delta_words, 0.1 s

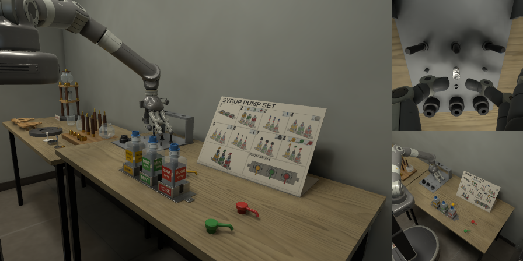R -208 315 1278, 3 100 -3, 64 -4 -77, 28, tips 0 -27 157, 30 122 159, 0 24 160, -30 125 157. Base. Camera 381, 1 23 97, 100 -3 0

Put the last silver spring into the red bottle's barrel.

R down 5 tipaway 0 open 1t500500500i500504496m500500500r500499500 B500500500
